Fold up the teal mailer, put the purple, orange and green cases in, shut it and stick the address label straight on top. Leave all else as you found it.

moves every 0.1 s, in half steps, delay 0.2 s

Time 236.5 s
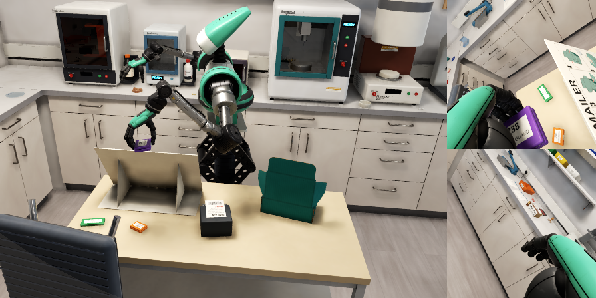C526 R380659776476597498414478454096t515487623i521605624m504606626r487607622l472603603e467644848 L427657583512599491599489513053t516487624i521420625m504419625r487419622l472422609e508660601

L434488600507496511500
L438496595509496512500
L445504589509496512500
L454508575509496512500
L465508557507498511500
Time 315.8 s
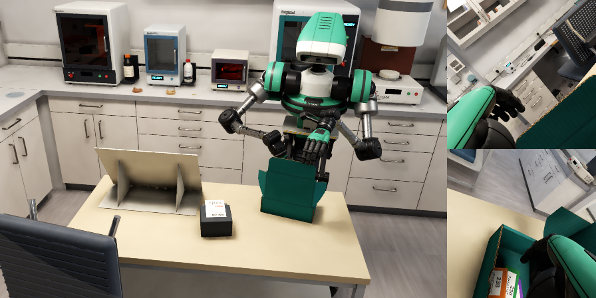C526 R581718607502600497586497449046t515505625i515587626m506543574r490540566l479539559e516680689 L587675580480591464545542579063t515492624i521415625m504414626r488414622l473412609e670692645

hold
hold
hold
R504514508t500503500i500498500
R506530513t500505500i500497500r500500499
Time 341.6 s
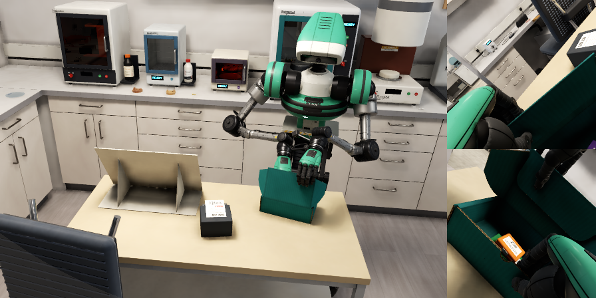C526 R575728618497597478486477404000t516542623i521555626m504552625r486548622l472549610e520697713 L585702586489597479547524585004t516463622i521443624m504445623r488438621l473443609e670698652

Rt503527487i499481492m500492496r502495497 Lt500491497i499507498
R500524500t501512495i499492497m500496498r501498499 L501502498t500496499i500503499m500501500
R500520500t500499500i502500500m501500500r499500500 L503500499t500501500i501499500m500499500r500499500l500499500
R498514499t500498500i504501500m501501500r500501500l500501500 L502500501m500499500r500498500l500498500
R500508500t500498500i502501500m500501500r500501500l499502500 L502500501t500501499i500499499m500498499r500497500l500497500
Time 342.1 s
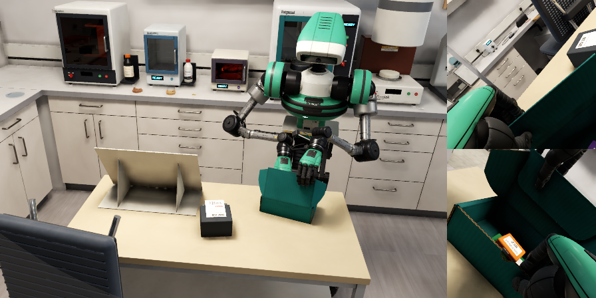C526 R575728618497598478486478403000t516543623i518556626m504553625r487549623l472549610e520697713 L585702587489597479547524585004t516464623i521443624m504445624r488439621l473445609e670698652

R500494500t500498500i501502500m500502500r500502500l500503500 L501500504t500501499i500499499m500499499r500497500l500496500
R501488503t500496500i500505500m500505500r500505500l499505500 L502498505t499503499i500497499m500496499r500495500l500494500
R500484500t499488501i500510499m500510500r500512500l500514500 L502498505t499512501i499489500m500489500r500490500l499486500
R500484500t499484501i500513499m500515500r501518500l499519500 L501498503t499520501i499481500m501481500r500485500l500481500
R501478503t499482501i500515499m500516500r500518499l501520500 L501488503t499521501i499480500m501482500r500489500l499485500
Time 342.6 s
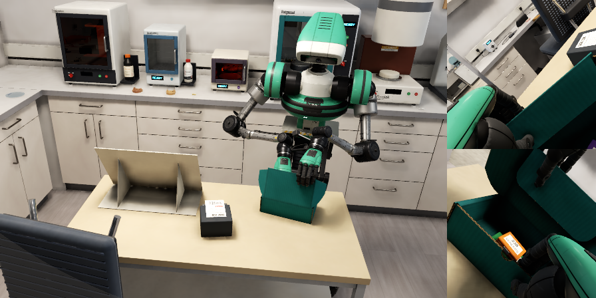C526 R575728618497598479486479403006t516537623i521560626m505557625r486553623l471554610e520697713 L585701587489597479547524585017t516470622i522437624m504438624r488434621l473438609e671698652

R504470508t500486500i500512500m500515500r501518499l500515500 L501472504t499517500i500489500m500489501l500491499
R504464512t500491500r501510499l501511499 L502462505t499510500i500500501m500498501
R502464513500498500500r501506500l501506499 L502460505t499504500i500504501e497486484
R484466520499490496500 L504458501t499500500l500499500
R460464528498480487500r500501500 L507456498t500494501i500502500
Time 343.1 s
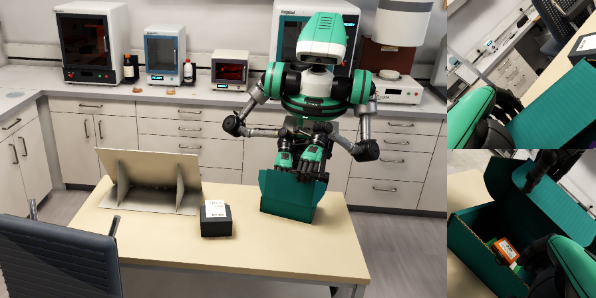C526 R576721620497598479486479403047t515516624i521578625m504578625r487578622l472580609e520696712 L586696588489597479547524585061t515495624i521418625m504420625r488421621l472419609e670696650

R427456531497470480500e398402576 L510452497t501492501
R404444529495466477500e385354588 L510452497500502500500t501491500
R403436521496466475500 L513466492504512506500
R417432513495468477500 L519486483508526513500t500497500
R430434494495470477500 L526500475510534519500
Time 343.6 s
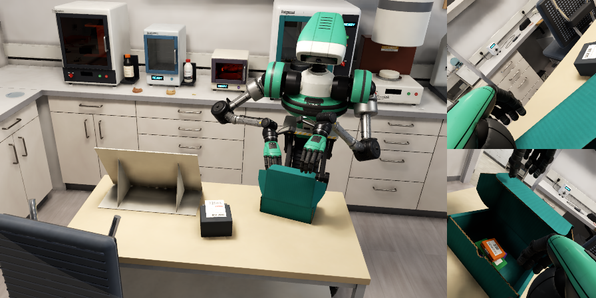C526 R561709627515596478504477403049t515514624i521578625m505579625r487579622l472581609e497669729 L588684588488597479548524584051t515487624i521421625m504421625r488421621l472419609e669692646

R440438461497472480500 L528504470510536519500
R443444435495474479500e506530472 L529506468510536519500
R446448415495470479500 L531510460512538519500
R447452400495466477500 L538516452513542522500
R465470396494462475500 L538526454515544524500
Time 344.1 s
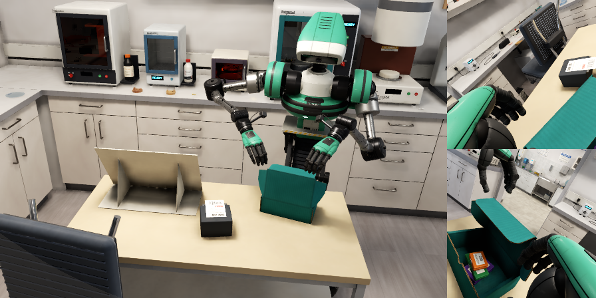C526 R545694619537591481524471407049t515514624i521578625m505579625r487579622l472581609e495662728 L594684582469595495568526569049t515485624i521421625m504421625r488421621l472419609e677692645

R491506406492462474500 L531540462515544524500
R512538430494464475500 L519546477515546524500
R523550459494464476500 L508544488514546526500
R519540483495474483500 L502538494512546526500
R508520494496488492500 L501534496513546524500
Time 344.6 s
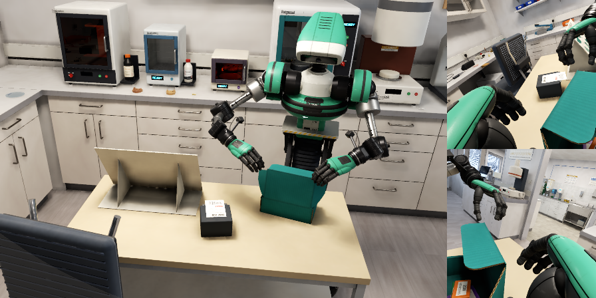C526 R542693597561579494545459421049t515515624i521578625m505579625r487579622l472581609e509678698 L600693573454586523584534542049t515485624i521421625m504421625r488421621l472419609e675687641

L501522498510534519500
L499510502506516508500
hold
hold
hold
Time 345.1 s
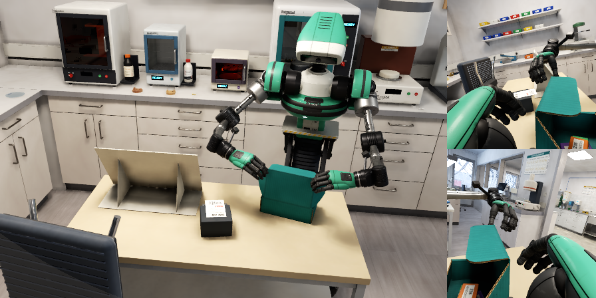C526 R544697596566575497549454426049t515515624i521578625m505579625r487579622l472581609e511679695 L600698573450575543586545521049t515485624i521421625m504421625r488421621l472419609e668678634

hold
hold
L501500503
hold
L501498503
hold
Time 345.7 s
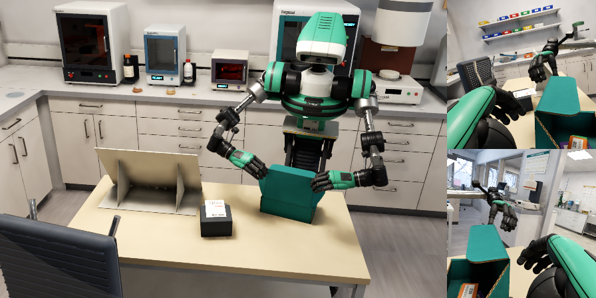C526 R544697596565576497549455426049t515515624i521578625m505579625r487579622l472581609e511679695 L600698574450576543587545521049t515485624i521421625m504421625r488421621l472419609e668679635

hold
R519504505500512500500 L500504519500486500500
R538506507500526500500 L498506535500470500500
R544506514502538501500 L495508545501460498500
R538502512503544503500 L486502538501456498500
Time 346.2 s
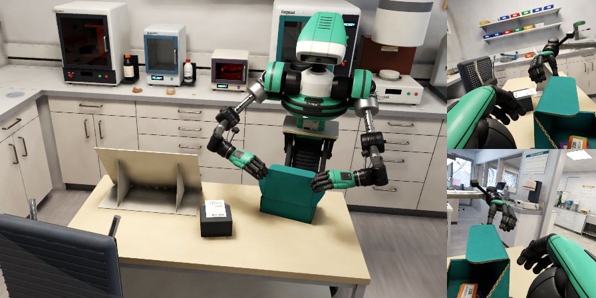C526 R546698596565576494545455423049t515515624i521578625m505579625r487579622l472581609e510681700 L600699576448576539585544527049t515485624i521421625m504421625r488421621l472419609e672687641

R538506505499536508500 L472504530495464496500
R539506497496524511500e484488522 L467506522489476494500
R528506493497512508500e489490507 L474504512491488495500
R514504497497504501500t501502501 L490504505497498501500
R508512507490492492500 L499512508498508512500t502498500
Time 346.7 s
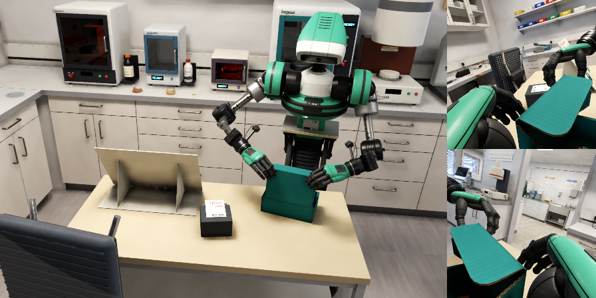C526 R556698597556579476524456413050t514514624i521578625m505579625r487579622l472581609e505680710 L595700583442579519576543549050t514487624i521421625m504421625r488421621l472419609e678699654

R509520516480482484500t502503501 L505520517498518525500
R510530525476474479500 L508528524497524533500
R508534526476470477500 L511534527496530535500t502498500e493504508
R508540526478462479500t502502500 L511542527494538528500e496490488
R508542526480458484500t501502499 L513544524494542521500t501497500e487478470
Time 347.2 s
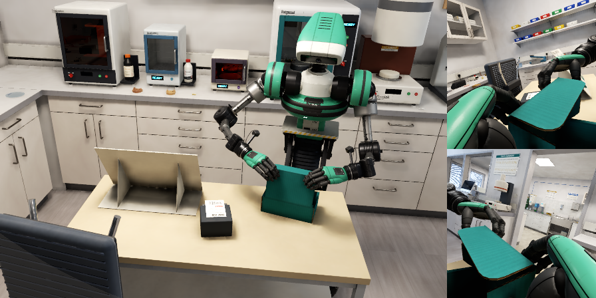C526 R558702600567570474529443423049t515515625i521579625m505579625r487579622l472581609e512689713 L595704587432569525572557539050t515486624i521421625m504421625r488421621l472419609e676701657

R506544525486458491500 L512544521495542513500
R504540525493462495500 L514540520498536506500i500503500
R496526530498474499500 L523528519500524500500t499498500
R489516536t499501500 L532516518t499499500i500504500
R487514542500498500500i500498500 L537512522
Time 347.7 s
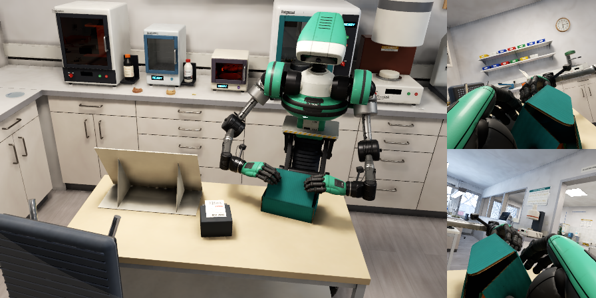C526 R560712607579561490545432442049t516515624i521580625m505579625r487579622l472581609e519693705 L599714594435561545572568513050t516485624i521419626m504421625r488421621l472419609e673696650

R491516542t499500500 L533516527t499499500i500505500
R495512526i500497500 L522512516t499501500
Rt500499500 L509506505
Li500504499
R500500500 Lt500501500
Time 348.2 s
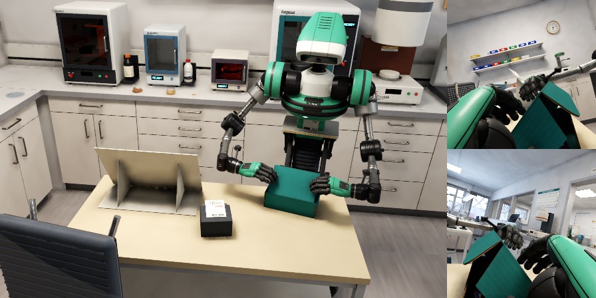C526 R558716616579561492547432443048t515516624i521579626m505579625r487579622l472581609e518694711 L606717598436561547573568511048t515484624i521421626m504421625r488421621l472419609e677699654

Li500504499
L502494501t500497500i500502500m500502500r500502500l500503500
Ri500498499 L509472493t500496500m500501500r500505500l500506500
L518450485500496500500t501492499i500503500m500501500
L524442487496478494500t501492499i500504500m500502500r500501500l500500501
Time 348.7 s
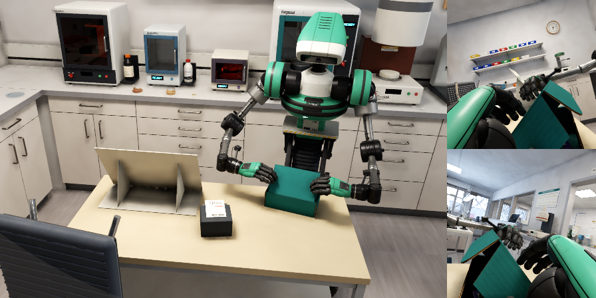C526 R558716615579561492547432443048t515516624i521579626m505579625r487579622l472581609e518694711 L606716598436561547573568511046t515484624i521423625m504422625r488422621l472420609e678698653

L521448495490460486500t500492499i500505500m500503500l500498500
L510440508489450483500t499504500i500499500m500502500
Ri500499500 L493428521489448483500t499507501
L469428540489446483500
Ri500499501 L446434555487446483500
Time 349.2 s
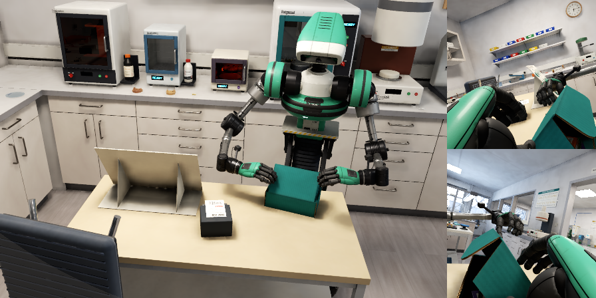C526 R558716615579561492547432443048t515515624i521578625m505579625r487579622l472581609e518694711 L610702596433570524574561528037t515478624i521426625m504425625r488424621l472422609e689703665

L435444564486450485500
L434454566488452485500e497514533
L435478562488452485500e468522537
L437502556488452485500
L449524548488450485500e425532573
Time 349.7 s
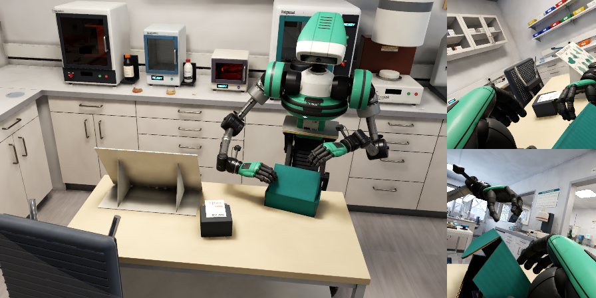C526 R557716616579561492546432443049t515515624i521579626m505579625r487579622l472581609e518694711 L596688609442581487564555554043t515482624i521424625m504425625r488424621l472422609e691707677

L467544539489448483500e448520573
L484554533488446481500e465512562
L491550526488446481500e468506542
L496534518490458486500e474504520
Ri501498499 L497514508494480492500
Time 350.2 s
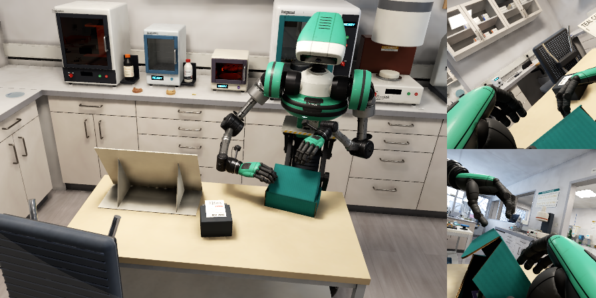C526 R557716616579561492547432443049t515515624i521579626m505579625r487579622l472581609e518694711 L588697619467584458543554573043t515482624i521424625m504425625r488424621l472422609e678713693

hold
hold
Ri500498500
hold
Ri499498500 L502506501
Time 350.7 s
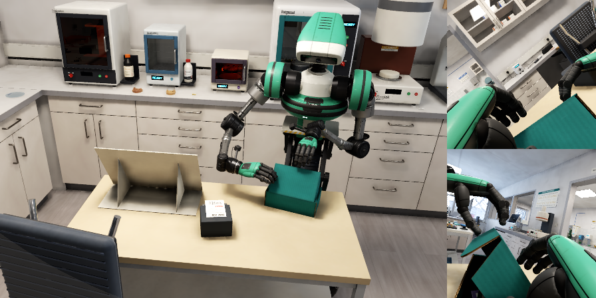C526 R558716615579561492547432443048t515515624i522579625m505579625r487579622l472581609e518694711 L588700620477584451535554576043t515482624i521424625m504425625r488424621l472422609e676713694

L502524505500502500500e525496494
R499498497 L503540510500506500500e537496496
R490486488 L504530508e528496499
R478472479
R460462475i500501500 L499502502
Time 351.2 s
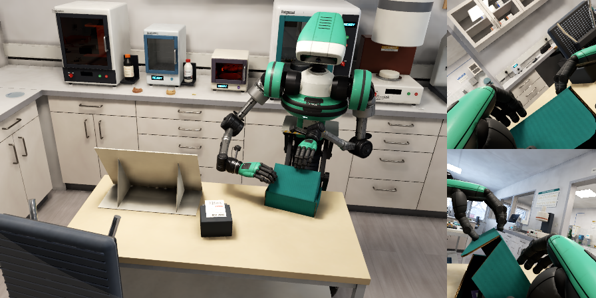C526 R557716615579561492547432443048t515515624i521578625m505579625r487579622l472581609e518694711 L588705621476584451537554575043t515482624i521423625m504424625r488424621l472422609e681712694

R452466481 Li500502500
R466476488i500502500 Lm499501500
hold
hold
L500500500i500502501
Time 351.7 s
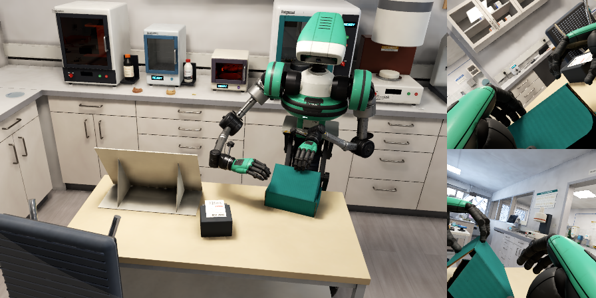C526 R549708611579561492547432443048t515515624i521578625m505579625r487579622l472581609e516690706 L588705622476584451537554575044t515482625i521423625m504424625r488424621l472422609e682712694

R501502496499502502500t500496500i500503500m499503500r500503500l500503500 Li500503501
R504508482504506512500t500490500i500509500m499509500r500509500l500509500
R510512467506508524500t500486500i500514500m500514500r500514500l501510499
R510516459509510529500t500488500r500512500l501508498 Li500503499m501501500
R508522460509512529500i500506500l500505498
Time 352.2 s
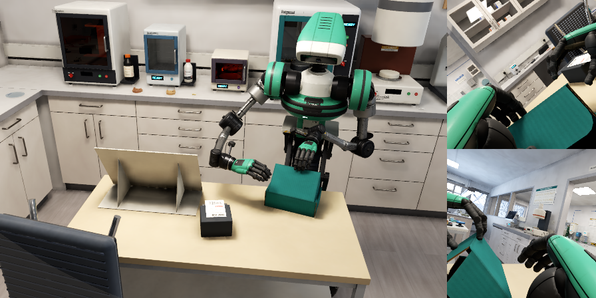C526 R550710607574567491550437440066t515507624i521588625m504588625r487588622l472590609e515689704 L588705622476584451537554575043t515482625i521424626m503424625r488424621l472422609e681712694

R508528471509512529500m500502500e488484492
R511532483508512531500e484484503
R514530497508512531500 Lt500499500
R514528507509512529500
R512526513509512529500
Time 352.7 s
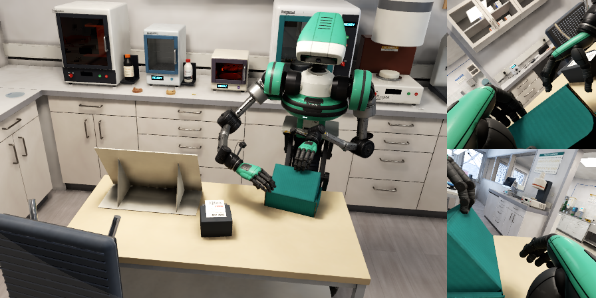C526 R551718601553584492558457430079t515499624i521594625m504594625r487595622l472595607e512686702 L588705621476584452537554575043t515483625i521424626m504424625r488424621l472422609e681712694

R512524513509512529500
R510520512509512529500
R511516510509512529500
R510514508508512531500 Lm499500501
R509510505507510528500 Li500502499
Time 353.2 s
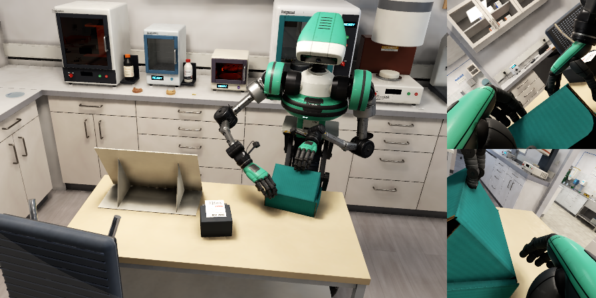C526 R554724604529595495558478421079t515499624i521594625m504594625r487595622l472595607e508682706 L588705621476584452537554575042t515482625i521424626m504425625r488424621l472422609e681712694

R505506504
Lm500500499
R499500502500500500500
Li500502500
Lt501500499
R502502501
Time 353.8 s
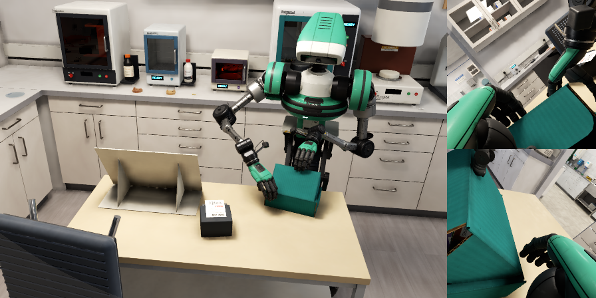C526 R554726605517598497556488418079t515499624i521594625m504594625r487595622l472595607e507680705 L588705621476584452537554575043t515482625i521425625m504424625r488424621l472422609e681712694

R508506503 L501500504
R513512505 L502502507t500500501
R517514506 L503502510500498500500
R514512507 L502502505
R509506505 L496504488i500502500
L489508471
